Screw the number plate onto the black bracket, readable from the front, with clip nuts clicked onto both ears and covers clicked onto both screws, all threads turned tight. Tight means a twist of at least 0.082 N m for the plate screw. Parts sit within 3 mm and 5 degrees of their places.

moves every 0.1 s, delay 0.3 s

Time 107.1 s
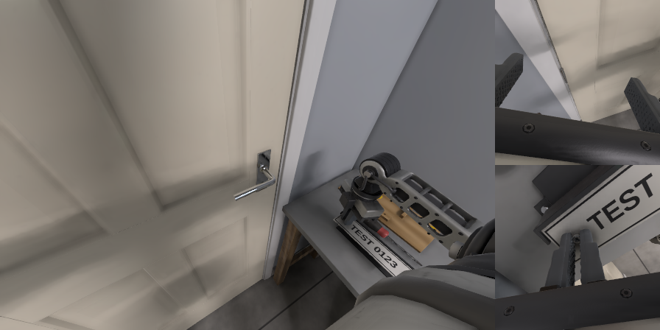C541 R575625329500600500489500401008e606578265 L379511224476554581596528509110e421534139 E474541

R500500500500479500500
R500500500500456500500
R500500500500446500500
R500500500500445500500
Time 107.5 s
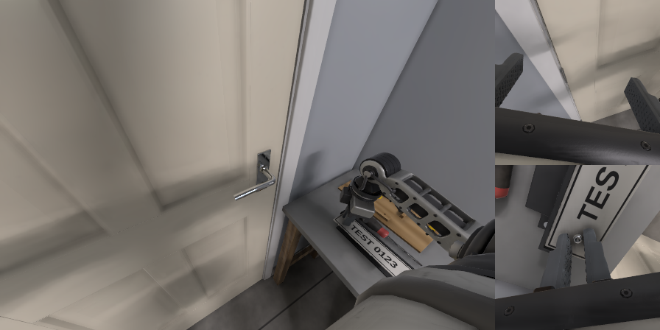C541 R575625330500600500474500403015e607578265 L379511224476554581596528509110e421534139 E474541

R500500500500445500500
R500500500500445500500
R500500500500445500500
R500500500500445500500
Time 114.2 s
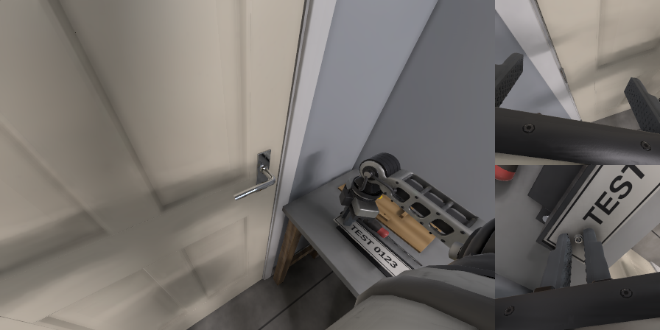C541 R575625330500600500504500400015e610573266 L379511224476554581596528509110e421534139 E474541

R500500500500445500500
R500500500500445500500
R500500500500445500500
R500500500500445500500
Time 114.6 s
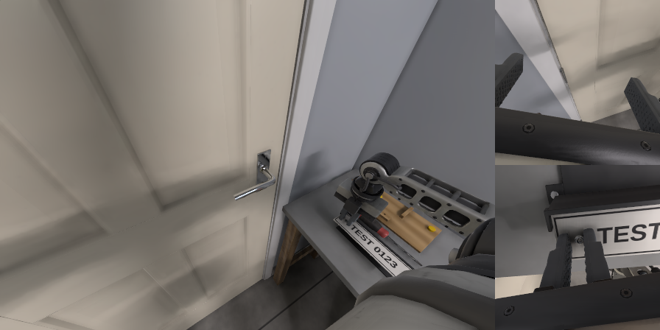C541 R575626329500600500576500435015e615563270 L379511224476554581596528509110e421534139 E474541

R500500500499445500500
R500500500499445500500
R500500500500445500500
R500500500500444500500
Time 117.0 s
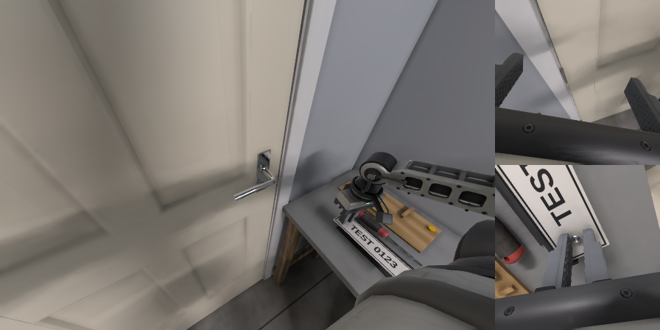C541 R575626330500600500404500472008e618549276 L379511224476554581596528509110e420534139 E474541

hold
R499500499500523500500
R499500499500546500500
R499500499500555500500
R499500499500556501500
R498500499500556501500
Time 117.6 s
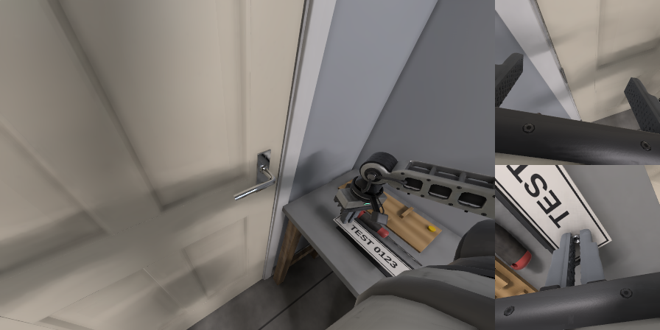C541 R575626330501600500400501505008e618551275 L379511224476554581596528509110e420534138 E474541

R498500499500556500500e495520491
R498500500500556500500
R497500500501556501500
R497500500501556501500
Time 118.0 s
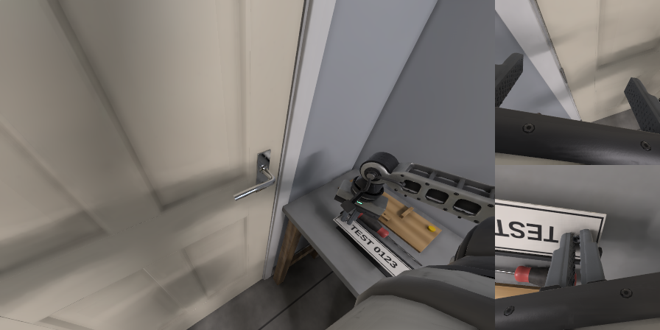C541 R575626329501600500436501577008e616558272 L379511224476554581596528509110e420534139 E474541

R497500501501557501500e489524492
R497500501500557500500
R497500502500556500500
R497500502501556501500e483526493
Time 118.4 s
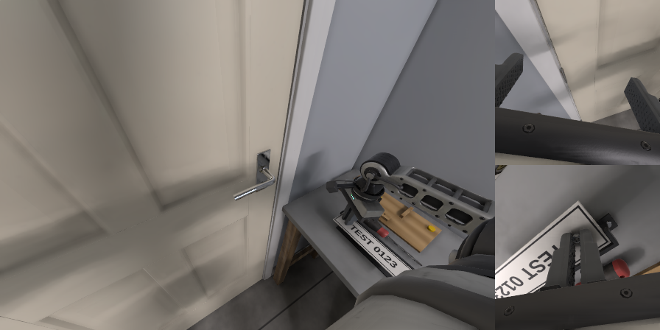C541 R575625329500600500513500599008e613567268 L379511224476554581596528509110e420534139 E474541

R497500502501557501500
R497501503501557500500e491512498
R498501503501556500500e499501501
R498501503501556500500e501498501
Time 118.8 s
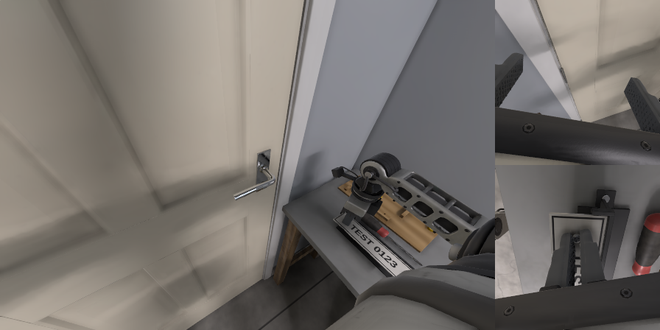C541 R575625329500600499582500557008e607578265 L379511224476554581596528509110e420533139 E474541

R498501503501556500500e500500501
R499501503501556500500e498502500
R499501503501557500500e497503500
R500501503501557500500e499501501
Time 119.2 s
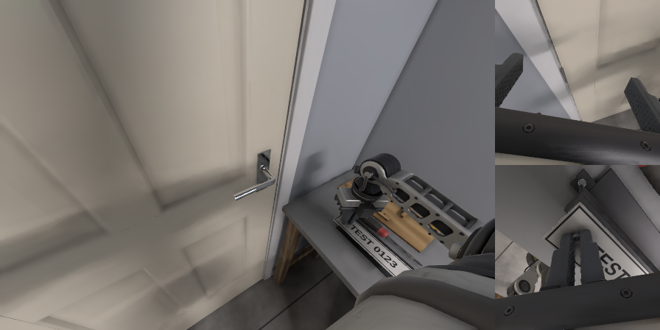C541 R575626329500600499598500478008e607578265 L379511224476554581596528509110e420534139 E474541

R500501503500557500500e500500502
R500501503500556500500e498502501
R501501503500556500500e497503501
R501501502500557500500e499501501
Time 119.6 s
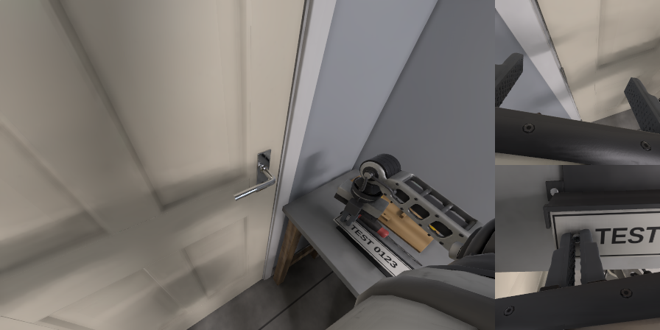C541 R575626329500600500550500413008e606578265 L379511224476554581596528509110e421534139 E474541

R501501502500553500500
R501501501500534500500
Re498503500
hold
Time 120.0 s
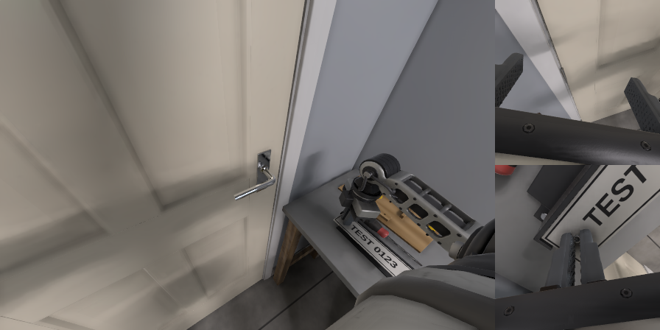C541 R575626329500600500472500404008e605580264 L379511224476554581596528509110e421534139 E474541

hold
R501501501500501499510
hold
R500501500
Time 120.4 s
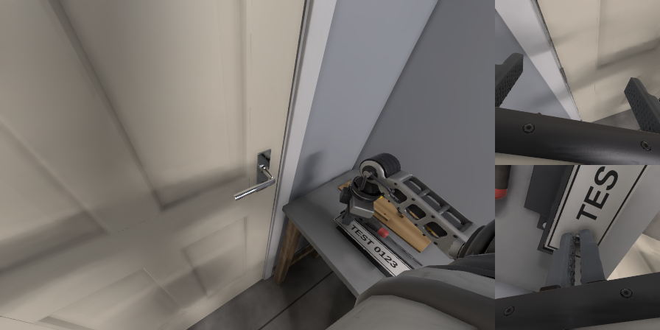C541 R575625329500600500462500408008e604581264 L379511224476554581596528509110e421533139 E474541

hold
R500500500500500500524
R501494500500498500500
R503487502501495500500e510487502
R508488502501485500500e517477502
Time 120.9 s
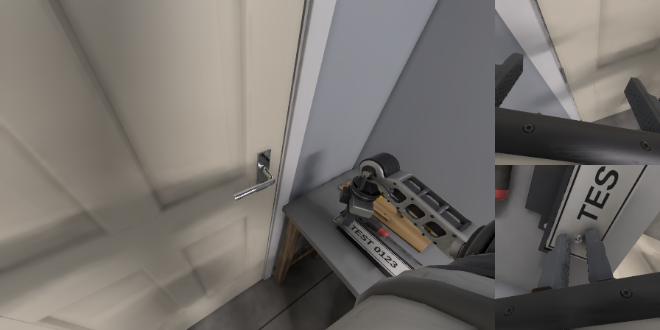C541 R575625330500600500461500408033e604581265 L379511224476554581596528509110e420534139 E474541

R512496499500474500500e516478499
R514500499500468500500
R515500500500465500500
R516500499500464500500
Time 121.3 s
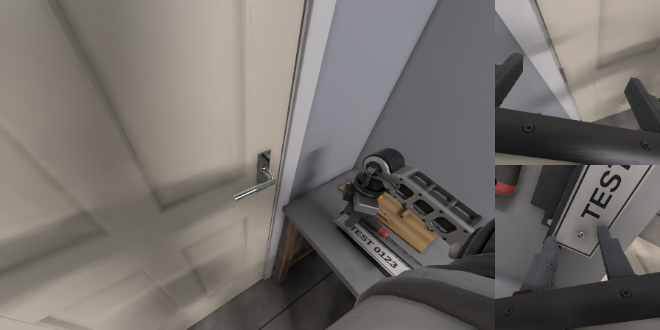C541 R577622329500600500477500403042e610574265 L379511224477554581596528509110e421534139 E474541

R516500499500464500500
R516500499500464500500
R516500500500463500500e505492495
R516500499500463500500e504493495
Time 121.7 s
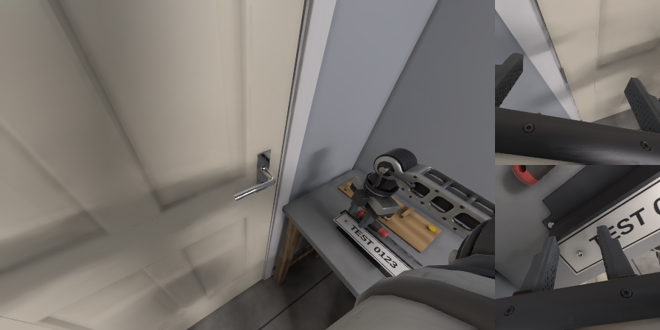C541 R584622329500600500528500404042e614567263 L379511224476554581596528509110e421534139 E474541

R516500499500464500500
R516500499500464500500
R516500499500464500500
R516500500500464500500e502495496
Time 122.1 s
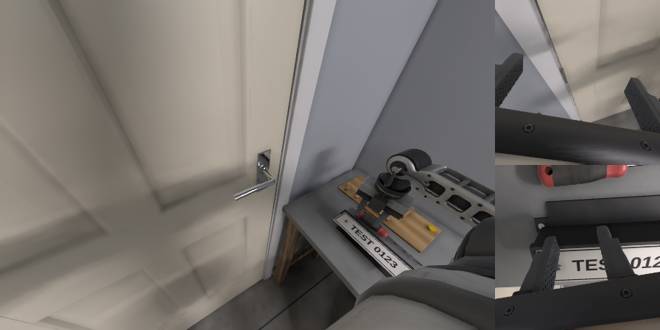C541 R591622329500600500574500433042e616563261 L379511224476554581596528509110e420534139 E474541

R516500500500464500500e499503495
R516500499500464500500e498505495
R516500499500464499500e500501496
R515500499500465499500e498504496
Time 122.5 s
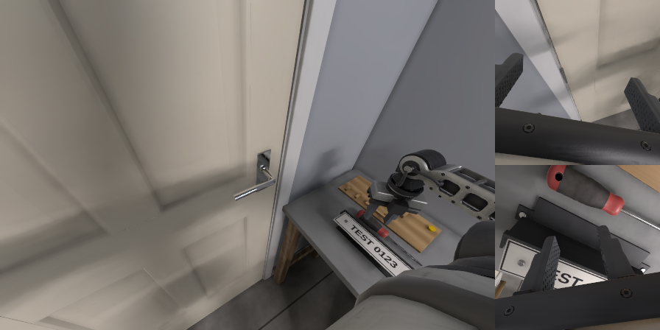C541 R598622329499600500598501481042e617561259 L379511224477554581596528509110e421534139 E474541

R514500499500468500500e499502497
R511500500500475500500e501498498
R508501499500483500500
R504500500500491500500
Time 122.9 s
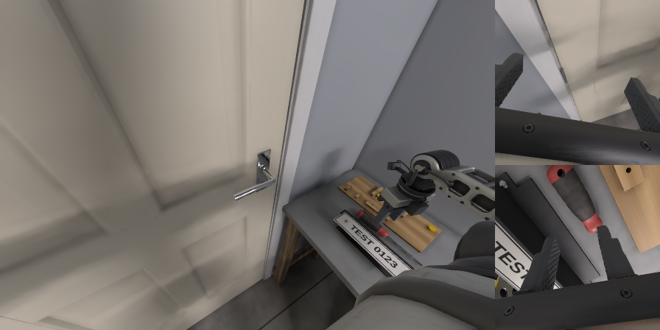C541 R604622328500600500594500533042e617562257 L379511224477554581596528509110e420534139 E474541

hold
hold
hold
R500509500
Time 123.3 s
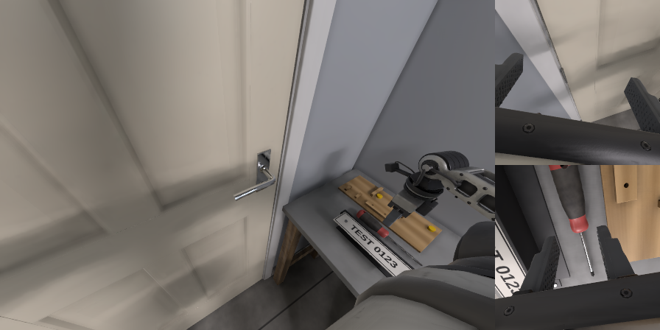C541 R607622328500600500585500553042e617561257 L379511224476554581596528509110e420534139 E474541

R500519500500499500500
R500526500
R500528500500499500500
R500524500
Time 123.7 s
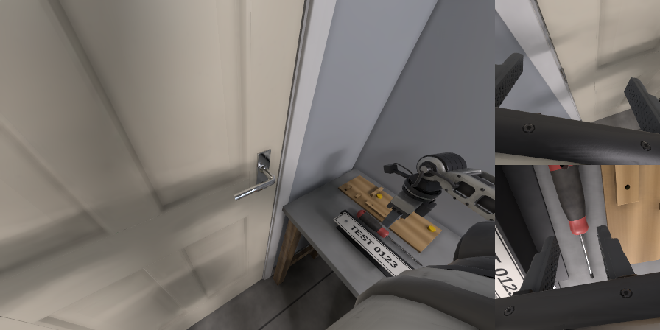C541 R607626328500600500585500553042e617561257 L379511224476554581596528509110e420534139 E474541

R500519500
R500517500
R500515500
R500509500
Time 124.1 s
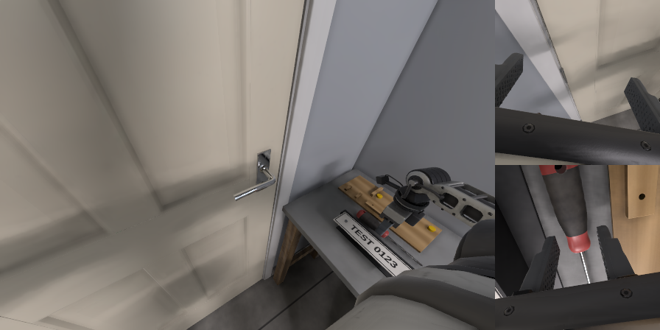C541 R607636328500600500584500554042e616564259 L379511224476554581596528509110e420534139 E474541

hold
hold
R500500500500500500460
R500500500500500500460
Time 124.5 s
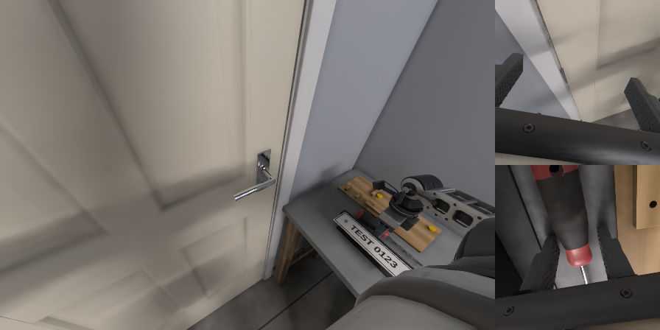C541 R607641328500600500584500554042e615565260 L379511224476554581596528509110e420534139 E474541

R500499500500500500470
hold
hold
R500500500
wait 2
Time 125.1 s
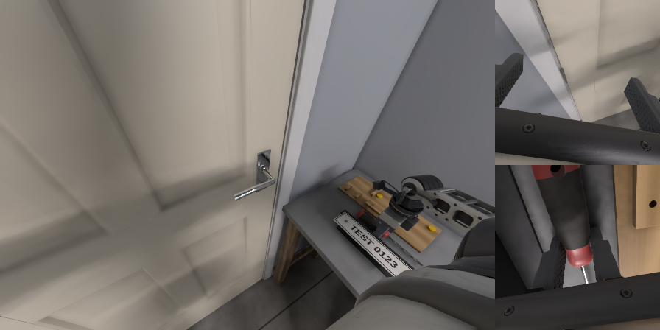C541 R607641328500600500584500554027e615565260 L379511224476554581596528509110e420534139 E474541

hold
R500491500
R499482500501499500500
R496475501505496503500
R493471502509493507500
R488468504515488513500e492512470
R484467505520484517500e484522466
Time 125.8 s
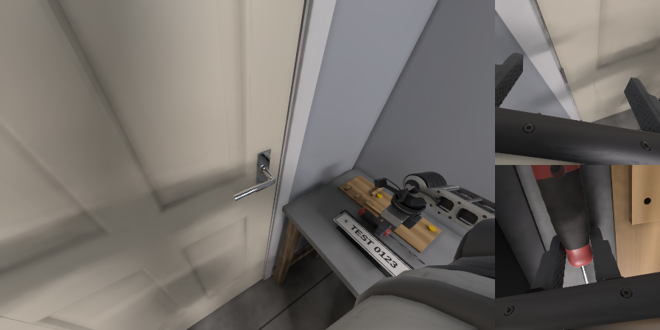C541 R607635328499600502583500555027e616563257 L379511224476554581596528509110e420534139 E474541

R482466504521482520500e484520472
R481465504521482522500
R481464503519482523500
R481464502517482524500
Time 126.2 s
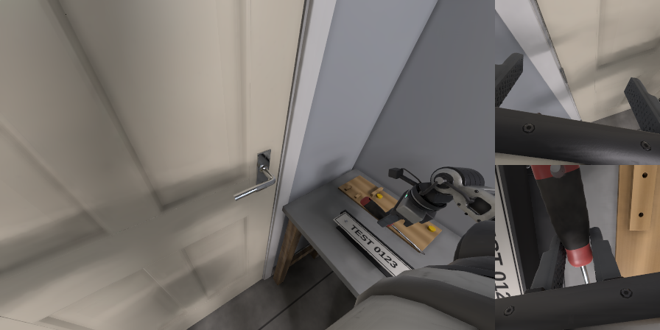C541 R601622330476594523571501570027e611570244 L379511224476554581596528509110e421534139 E474541

R480463501515482526500
R479464500514482527500
R474468499512481528500e497509519
R470474498510482528500
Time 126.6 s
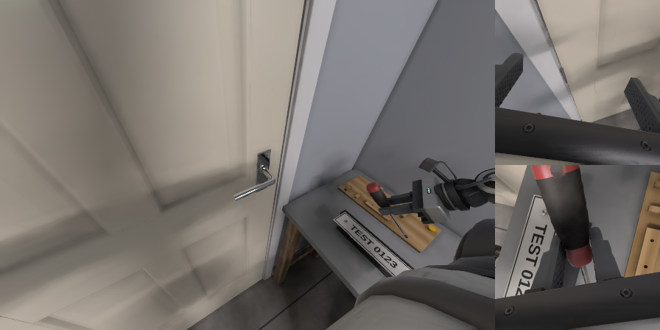C541 R593606331438570535549500587027e608575243 L379511224476554581596528509110e421534139 E474541

R468484498507483527500
R469492498505484525500
R475496498504488519500e493509517
R483498498502492513500e499501510
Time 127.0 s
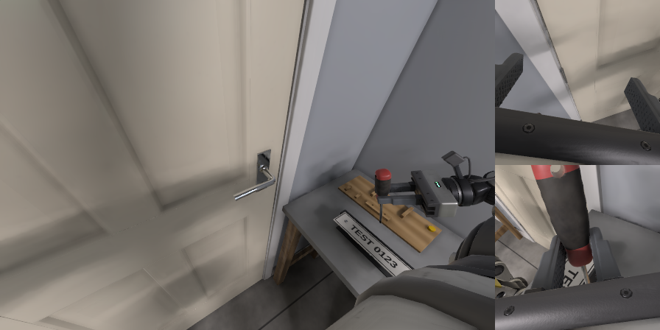C541 R582593330408532523524500597027e605580252 L379511224476554581596528509110e420534139 E474541

R492499499500496507500e501498505
Re501499502
R500501500500500500500
hold
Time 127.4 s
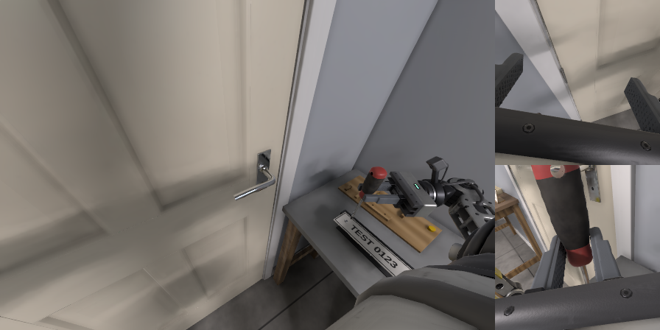C541 R572592329400506507507500600027e603582257 L379511224477554581596528509110e421534139 E474541

hold
R500505499
R500509499
R500510500
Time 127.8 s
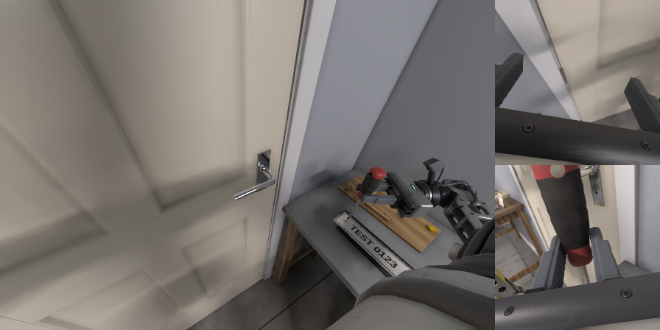C541 R572592329400506507507500600027e603582257 L379511224476554581596528509110e421534139 E474541

R500508500
hold
hold
hold
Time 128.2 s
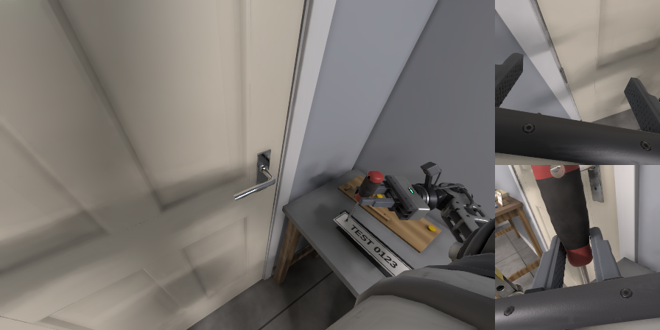C541 R572595329400505507507499600027e602583258 L379511224476554581596528509110e421534139 E474541

hold
Re505495499
Re510489498
R500505500499501500500e511488497
R499505501499507499500e505495486
R499505501499513499500e497502475
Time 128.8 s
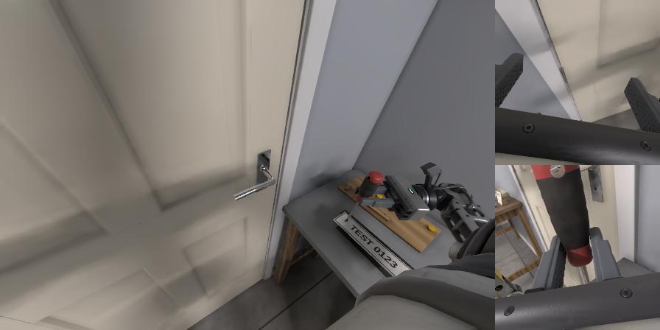C541 R572595329400505507507499600027e605581258 L379511224477554581596528509110e421534139 E474541

R500505501499517500500
R501505502499518500500
R500505502498517500500
R500505502498517500500
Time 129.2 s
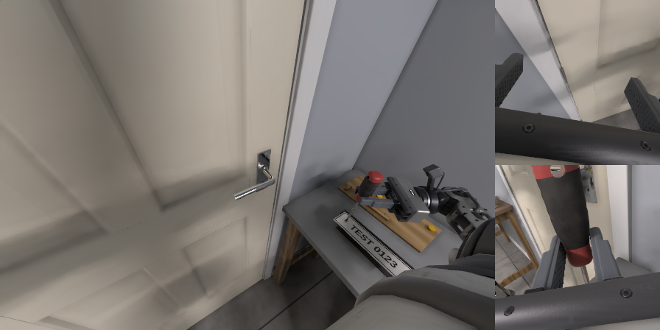C541 R572595330402505520520499598027e604580249 L379511224477554581596528509110e421534139 E474541

R501505501498517500500e480510472
R501505501499518500500
R501505501498518500500
R501505501498517500500
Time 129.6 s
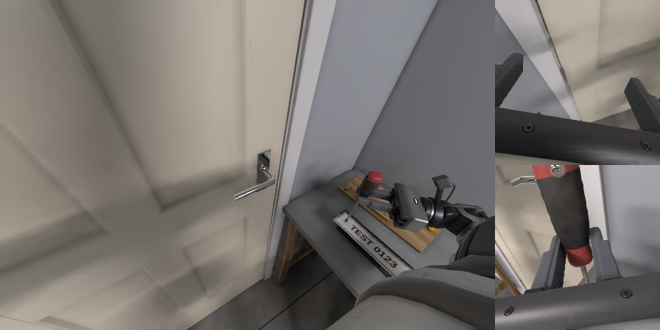C541 R572595331411505545545499590027e598584237 L379511224476554581596528509110e421534139 E474541

R501505501498517500500
R501505501498517500500
R502504501498517501500
R502504501499517501500
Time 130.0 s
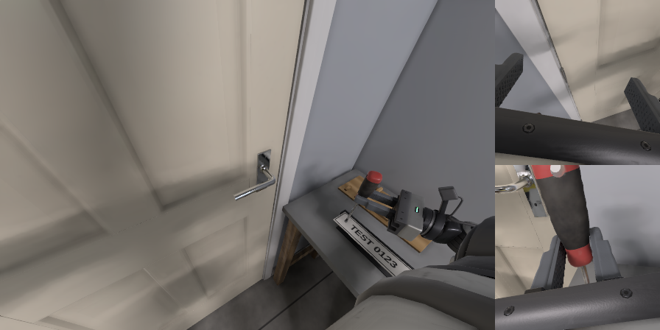C541 R573595331425505566566499575027e589586226 L379511224476554581596528509110e421534139 E474541

R502504500499517501500
R502504500498518501500
R501504501498518501500
R501504500498517501500
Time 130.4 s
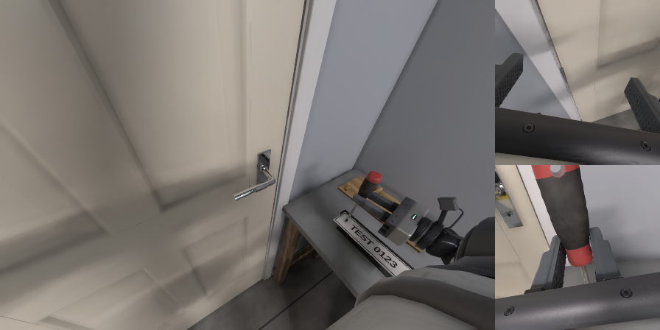C541 R573595332444505583583499556027e579587218 L379511224476554581596528509110e421534139 E474541

R502504500499517501500e481496486
R502504500499517501500e488493486
R502504500498511501500e494494491
Re498497496
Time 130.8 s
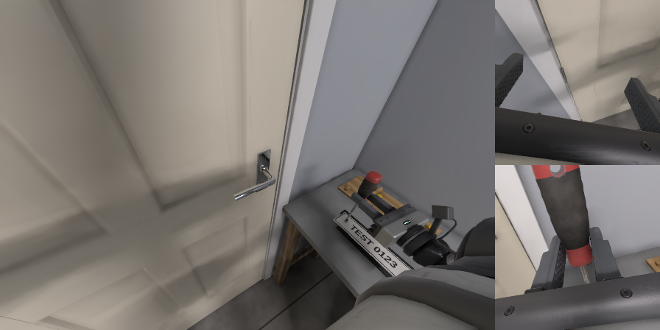C541 R574595332467505594594498533027e569587211 L379511224476554581596528509110e421534139 E474541

hold
hold
R500497499499500501500
R501490498499498501500
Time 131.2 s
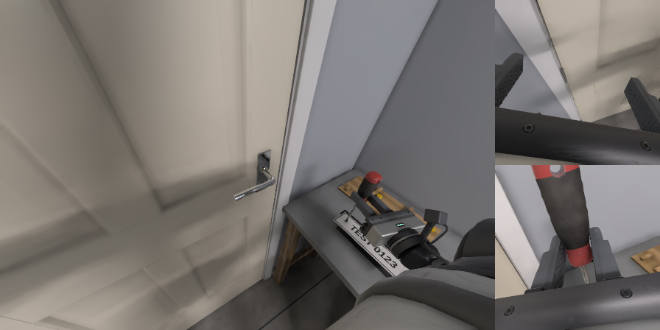C541 R574595332478505597598499522027e567586209 L379511224477554581596528509110e421534139 E474541

R504485491499491501500
R508488482499484500500
R512492475500477500500
R515494469501472500500
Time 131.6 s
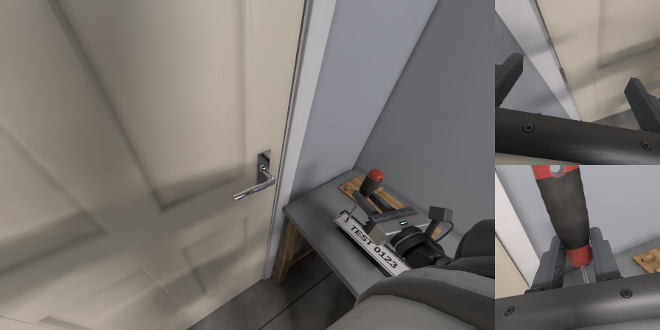C541 R575592331473506596596500527027e571583208 L379511224476554581596528509110e421534139 E474541

R517495464501469500500
R518497462500468500500e534493518
R518501462500468500500e533494523
R518504462500468500500
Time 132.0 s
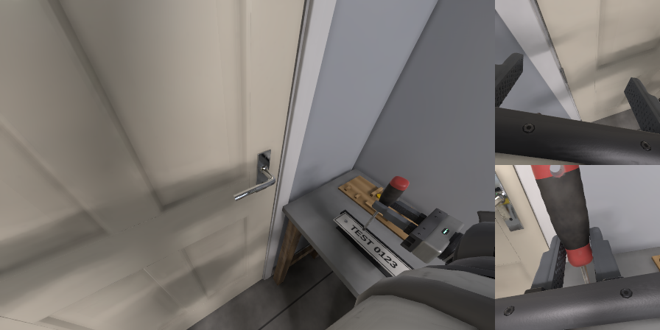C541 R581589317438506578578500562027e584578210 L379511224477554581596528509110e421534139 E474541

R518505464500470500500
R517506467500473501500
R513505474500479501500
R509504483500486500500e517489514
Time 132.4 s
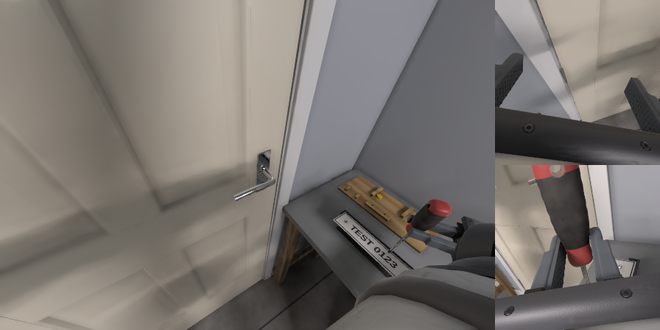C541 R589590301409506542542500591027e598574220 L379511224477554581596528509110e420534139 E474541

R505503491500492499500
hold
R500500500500500500500
L500500500
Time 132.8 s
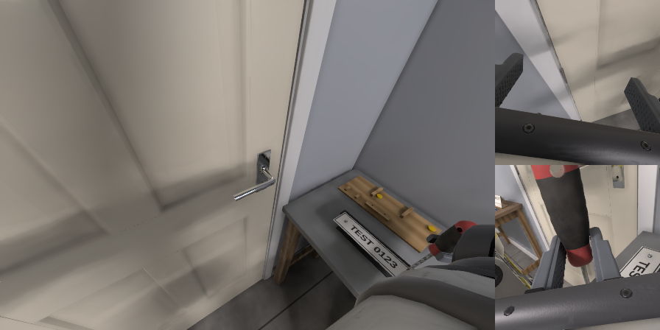C541 R594591293402506520520500598027e605570227 L379511224477554581596528509110e421534139 E474541

R500501500
R499506500
R499510500
R500510500
R500508500
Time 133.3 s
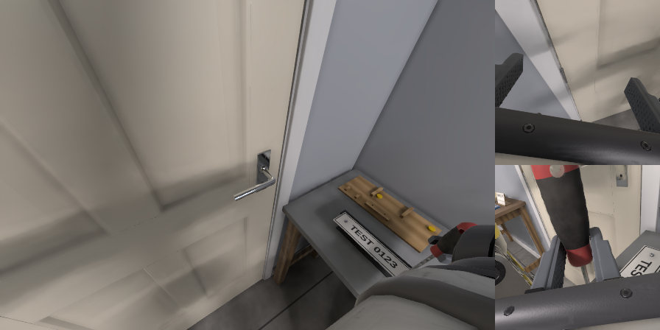C541 R594592293402506520520500598027e605570227 L379511224476554581596528509110e421534139 E474541

hold
hold
hold
hold
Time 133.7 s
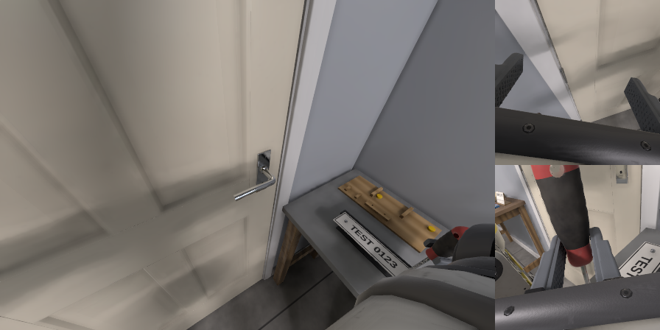C541 R594595293402505520520499598027e605572228 L379511224477554581596528509110e421534139 E474541

Re504494499
Re509487499
Re509485498
R500504501499506499500
R501504501499513499500
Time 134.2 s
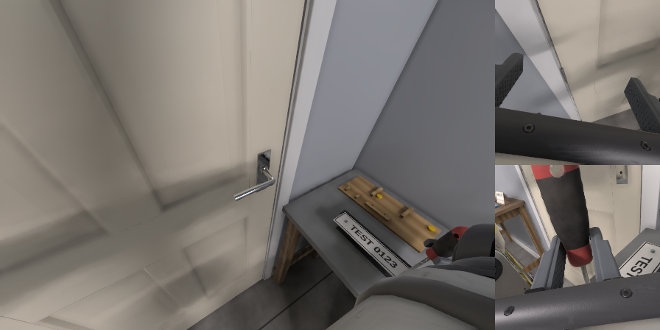C541 R594595293402505520520499598027e606569228 L379511224476554581596528509110e421534139 E474541

R501504501499518499500
R501504502499518500500e476510475
R501503502499518500500e471515478
R501504502499518500500e468516479
